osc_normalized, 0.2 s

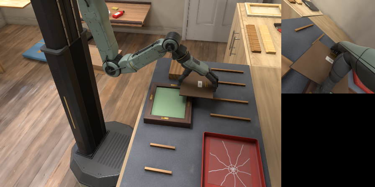R 569 48 69, 4 -6 -100, 98 21 2, 115, tips 19 -25 140, 28 137 141, 5 136 143, -16 136 140. Base. Camera 691 -870 831, -31 68 -67, 92 38 -4

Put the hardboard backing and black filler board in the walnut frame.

[-0.162, -0.236, 0.001, -0.011, -0.002, 0.001, -1.00, 0.000, 0.000, 0.000, 0.000, 0.000, 0.000, 0.000, 0.000, 0.000, 0.000, 0.000, 0.000, 0.000, 0.000, 0.000]
